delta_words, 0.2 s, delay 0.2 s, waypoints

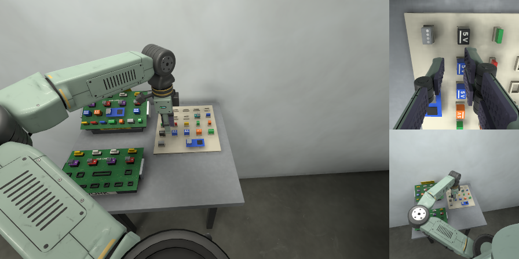R -98 453 454, -1 100 0, -6 0 100, 24. Base. Camera 529, 0 72 69, 100 0 0

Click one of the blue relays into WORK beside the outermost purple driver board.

R right 17 down 17 away 13 tipaway 0 B500500500
